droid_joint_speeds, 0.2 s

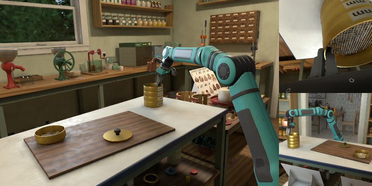R joints 23 26 64 16 69 -39, 942 -308 988, 41 10 -90, -23 97 0, 4. Camera -49 770 1283, 72 -66 -23, -68 -73 -4

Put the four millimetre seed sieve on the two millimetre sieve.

[0.00, 0.00, 0.01, -0.02, -0.01, 0.00, 0.71]
